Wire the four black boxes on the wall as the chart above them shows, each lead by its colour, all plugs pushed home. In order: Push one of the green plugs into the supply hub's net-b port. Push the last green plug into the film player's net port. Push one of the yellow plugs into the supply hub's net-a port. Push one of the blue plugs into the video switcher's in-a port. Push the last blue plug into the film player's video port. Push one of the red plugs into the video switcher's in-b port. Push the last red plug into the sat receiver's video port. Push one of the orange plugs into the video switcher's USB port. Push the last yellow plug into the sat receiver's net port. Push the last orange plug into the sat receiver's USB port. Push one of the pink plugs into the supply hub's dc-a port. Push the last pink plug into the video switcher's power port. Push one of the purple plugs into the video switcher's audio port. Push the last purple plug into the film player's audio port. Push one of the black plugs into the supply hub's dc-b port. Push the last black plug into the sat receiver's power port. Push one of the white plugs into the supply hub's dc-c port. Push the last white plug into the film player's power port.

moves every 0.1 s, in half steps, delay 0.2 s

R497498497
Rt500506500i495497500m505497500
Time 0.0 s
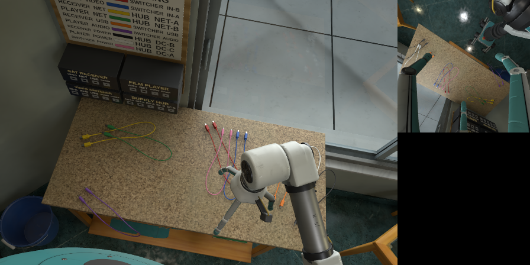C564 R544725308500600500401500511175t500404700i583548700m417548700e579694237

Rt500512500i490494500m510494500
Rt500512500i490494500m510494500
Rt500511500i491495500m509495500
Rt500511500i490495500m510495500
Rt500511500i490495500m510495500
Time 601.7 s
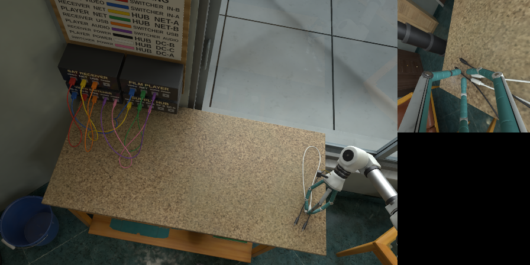C564 R647841331460573445543568559017t500485700i513507700m487507699e697762287

hold
hold
hold
hold
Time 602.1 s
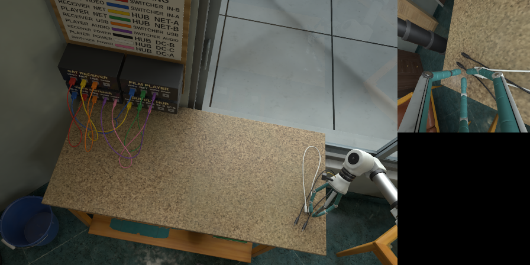C564 R651842329459573445544568559017t500485700i513507700m487507699e700762285

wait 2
R491502492
R485506484500498500500
R476512473500496500500
R471516466500494500500
R470522467
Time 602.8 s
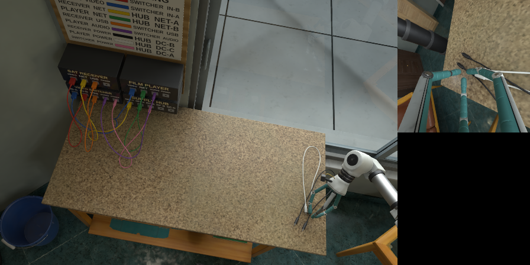C564 R649843327460573445543568559017t500485700i513507700m487507699e700762284

R476524473499496499500
R484524482
R490522488
R494518492
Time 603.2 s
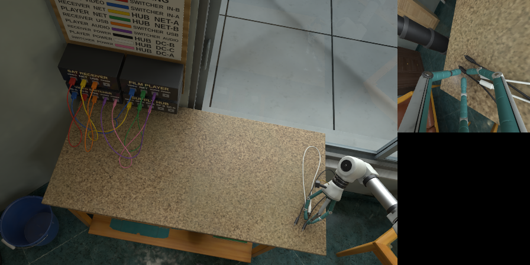C564 R645847322462573444542568560017t500485700i513507700m487507699e700765282

R495512493
hold
Rm500501501
R498502496i501502501
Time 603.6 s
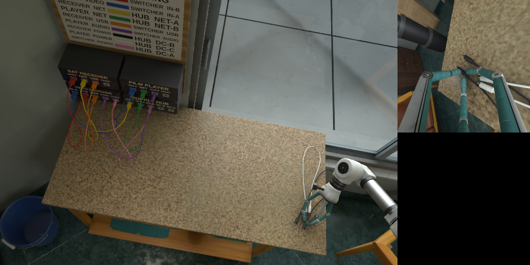C564 R645850321462573443542568560016t500485700i512506699m487506699e699766282

Ri501503501m500502501
hold
Ri487494497m513494497
Ri482492495m518492495
hold
Ri487497496m513497496
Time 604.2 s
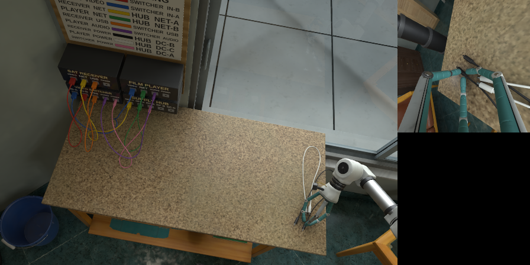C564 R645850321462573443542568560012t500485700i510505699m490505699e699766282

Ri487500496m513500496
hold
Rm513499496
hold
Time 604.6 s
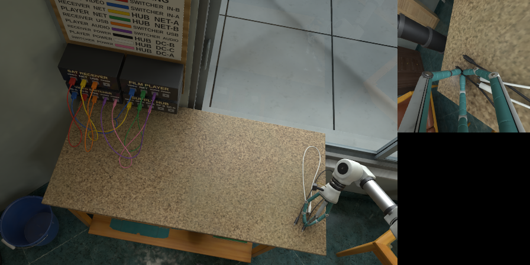C564 R645851320462573443542568560007t500485700i507500698m493501699e699767282

hold
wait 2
R499494499
R497488500
R500476503
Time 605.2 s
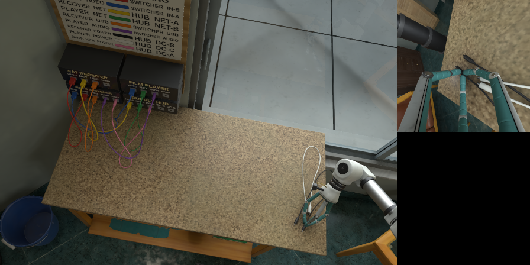C564 R645851321462573443542568560007t500485700i507501699m493501699e699766282

R502464504
R505452507
R506448508
R505452510
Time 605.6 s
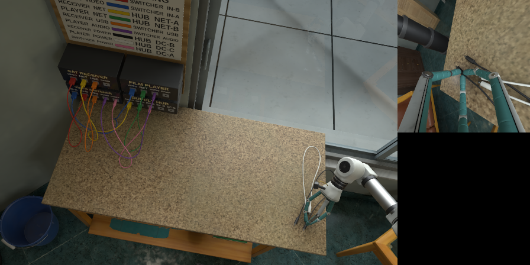C564 R645846321462573443542568560007t500485700i507501699m493501699e700765282

R503462506
R500478503
hold
hold
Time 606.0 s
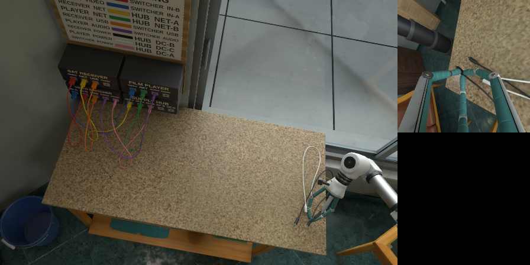C564 R646839323462573444542568560007t500485700i507501699m493501699e702762282

hold
R497482500500506500500
R494464503499512501500
R492438509500522503500
R489418512499530504500
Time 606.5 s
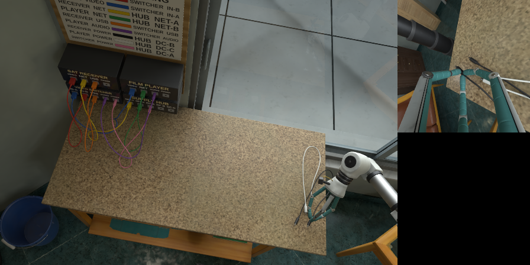C564 R646838323461573444542568560007t500485700i507501699m493501699e702762282

R488402516497536503500
R487396515496538504500e538466470
R485394516496540504500
R485394516497542506500
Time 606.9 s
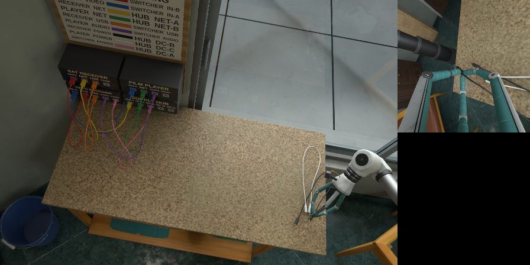C564 R644825326451572450550570552007t500485700i507501699m493501699e708758278

R485394516497542506500
R485396516497542506500
R484398518497544506500
R483400519497544506500
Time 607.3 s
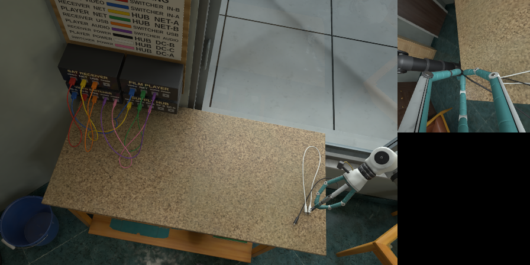C564 R641807330439570463559572537007t500485700i507501699m493501699e715752272

R481400518499546507500
R481400518500546506500
R482400516500546506500
R481402515499544507500
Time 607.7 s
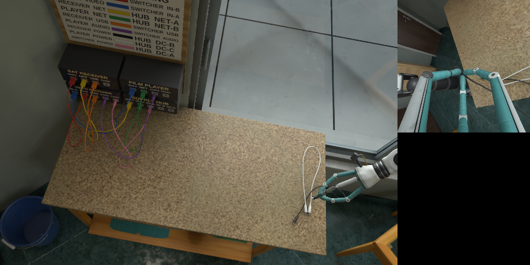C564 R638789335429568480565574519007t500485700i507501699m493501699e720747266

R480404517499544507500
R478404518499544507500e522460461
R477408517500546506500
R475412515500546506500
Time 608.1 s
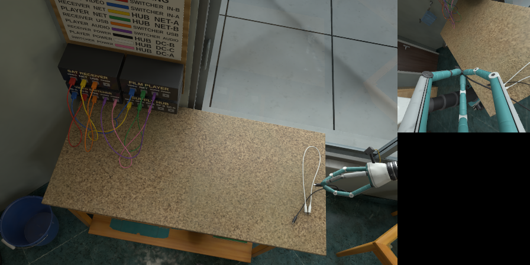C564 R635772339424565500565576501007t500485700i507501699m493501699e724741259

R472420513502546504500
R472422513503544506500
R471424511503544506500
R471426511503544506500
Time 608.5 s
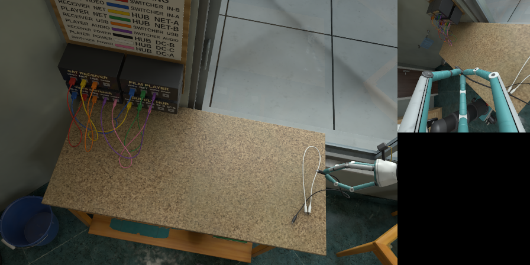C564 R631757344425563521561578483007t500485700i507501699m493501699e727734254

R469426513503546506500
R469426513503546506500
R468428511503544506500
R471432511503540506500
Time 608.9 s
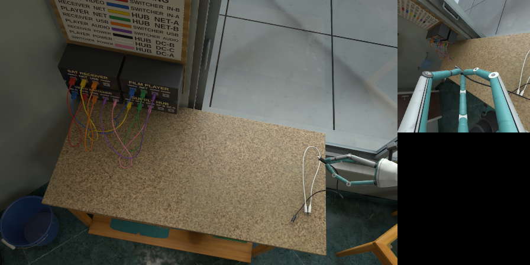C564 R627744348432560542552580469007t500485700i507501699m493501699e728729252

R475444510502534504500
R479458508501526501500
R486474503
hold
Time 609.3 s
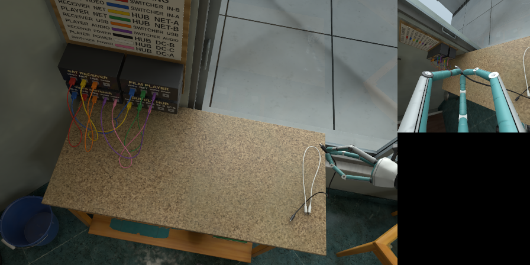C564 R623732351443557559540582459007t500485700i507501699m493501699e727724257

R497494497500502500500
hold
hold
hold
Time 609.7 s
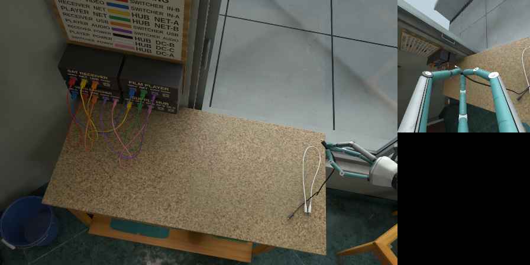C564 R622729352447557563537582456007t500485700i507501699m493501699e726722260

hold
hold
hold
hold
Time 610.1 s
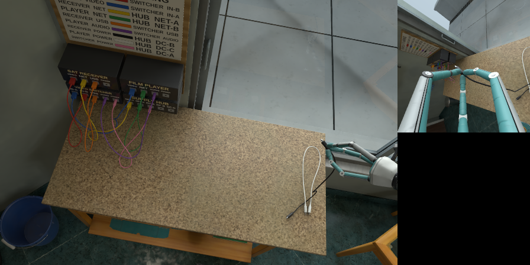C564 R622729352447557563537582456007t500485700i507501699m493501699e726722260

hold
hold
hold
hold
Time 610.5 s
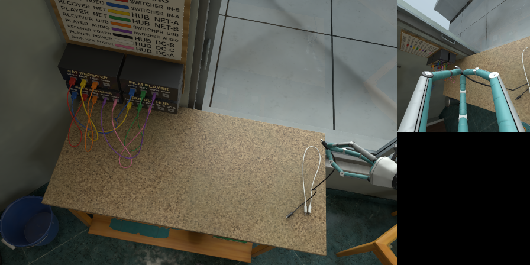C564 R622729352447557563537582456007t500485700i507501699m493501699e726722260

hold
hold
B500504500
B499511500
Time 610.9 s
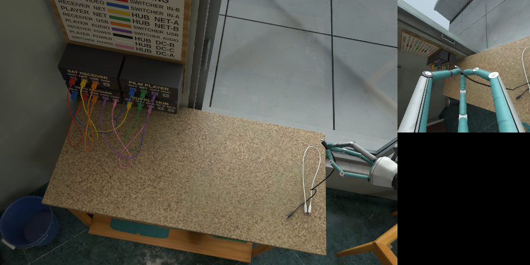C564 R622729352447557563537582456007t500485700i507501699m493501699e726722260

B499519500
B499527500
B498535499
B497542499
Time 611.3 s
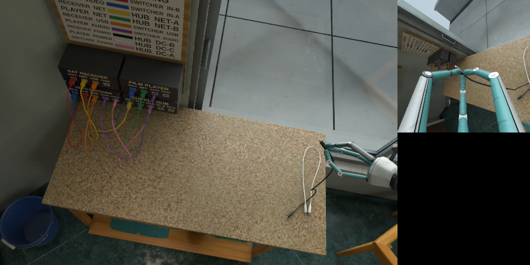C564 R619729352447557563536582456007t500485700i507501699m493501699e722722261

B497549500
B497554500
B496559499
B496563499
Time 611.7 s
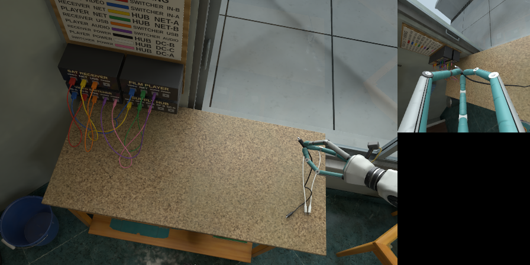C564 R600729353447557563537582456007t500485700i507501699m493501699e704722263

B496566500
B496569500
B496571499
B496572499
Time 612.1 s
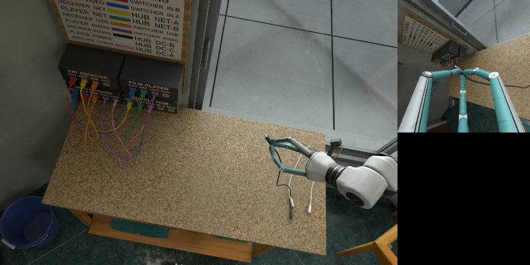C564 R573729355447557563537582456007t500485700i507501699m493501699e677722264

B496571499
B496569499
B496567500
B496564500
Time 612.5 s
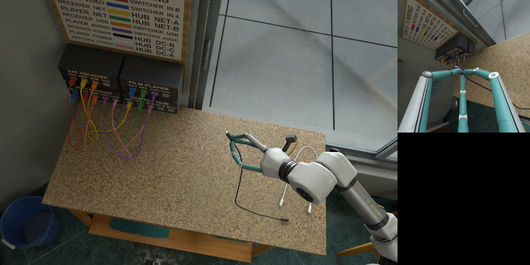C564 R543729357447557563537582456007t500485700i507501699m493501699e647722265

B496560499
B497555499
B497550500
B497543500
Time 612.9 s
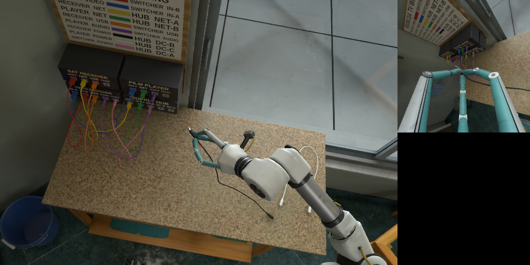C564 R515729358447557563537582456007t500485700i507501699m493501699e619722266

B498536500
B499528500
B499521500
B499512499
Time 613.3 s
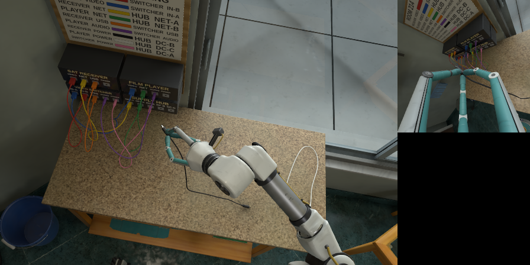C564 R495729359448557563537582456007t500485700i507501699m493501699e600722266

hold
hold
hold
hold
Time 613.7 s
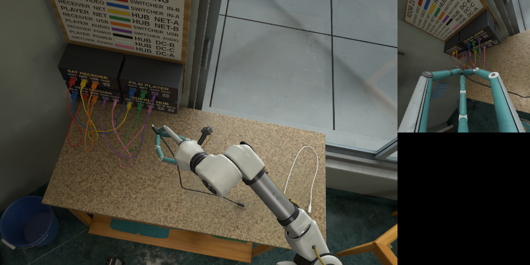C564 R490729360448557563537582456007t500485700i507501699m493501699e595722265

hold
hold
hold
hold
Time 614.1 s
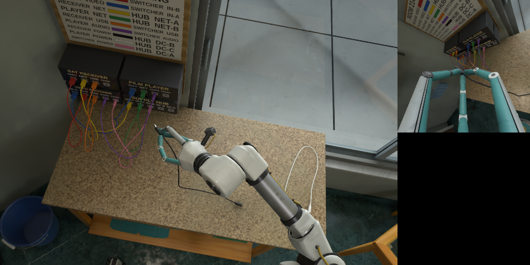C564 R491729360447557563536582456007t500485700i507501699m493501699e595722266

hold
hold
hold
hold
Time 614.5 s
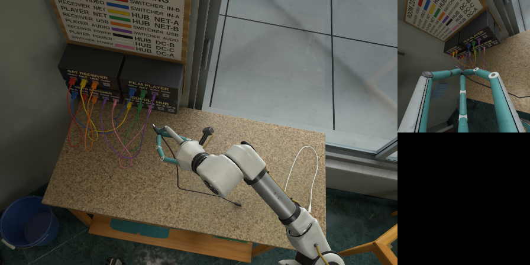C564 R490729360448557563537582456007t500485700i507501699m493501699e594722267

hold
hold
hold
hold
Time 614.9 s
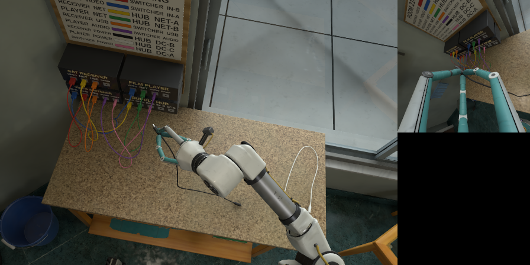C564 R490729360448557563537582456007t500485700i507501699m493501699e594722267

hold
hold
hold
hold
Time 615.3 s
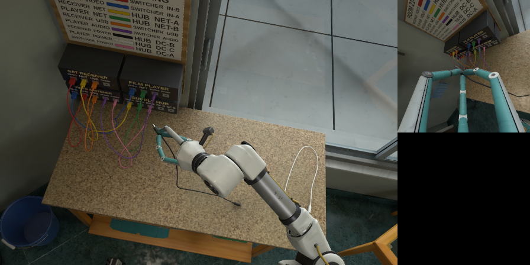C564 R491729360448557563537582456007t500485700i507501699m493501699e594722267

hold
hold
hold
hold
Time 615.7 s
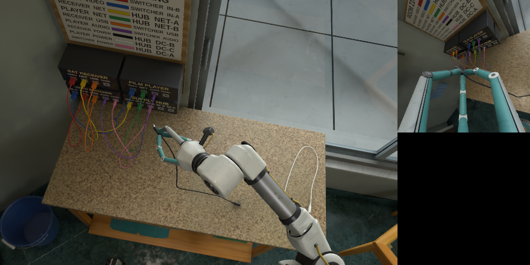C564 R491729360448557563537582456007t500485700i507501699m493501699e594722267

hold
hold
hold
hold
